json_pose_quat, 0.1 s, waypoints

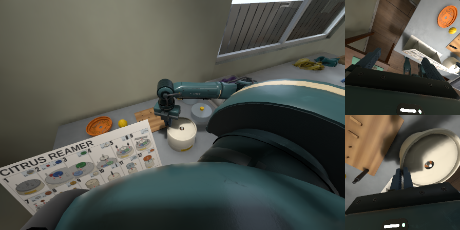R 367 -277 919, -3 -2 -100, -86 -52 3, 7. L 505 314 1252, 0 0 -100, 0 -100 0, 110. Base. Head -42 48. Camera 88 -53 1382, 50 -45 -74, -67 -74 0
{"right": {"position": [0.367, -0.277, 0.919], "rotation": [0.014, 0.871, -0.492, -0.007], "gripper": 0.007}, "left": {"position": [0.505, 0.314, 1.252], "rotation": [0.000, 1.000, 0.001, 0.000], "gripper": 0.110}, "base": [0.000, 0.000, 0.000], "head": [-0.734, 0.838]}

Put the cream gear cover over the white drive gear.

{"right": {"rotation": [0.016, 0.871, -0.492, -0.008], "gripper": 0.022}, "left": {"position": [0.505, 0.313, 1.252]}, "head": [-0.723, 0.833]}
